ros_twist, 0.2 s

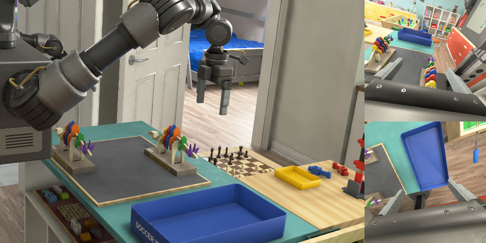R 567 -264 1164, 0 0 -100, 0 -100 0, 110. L 429 436 1033, 4 -95 -32, -100 -4 0, 110. Camera -279 -1479 1577, 50 81 -30, 86 -50 9

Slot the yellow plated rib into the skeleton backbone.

right_twist: {linear: {x: 0.000, y: 0.000, z: 0.000}, angular: {x: 0.00, y: 0.00, z: 0.00}}
right_gripper: {position: 0.110}
left_twist: {linear: {x: 0.034, y: 0.030, z: 0.104}, angular: {x: 0.02, y: -0.02, z: -0.01}}
left_gripper: {position: 0.110}
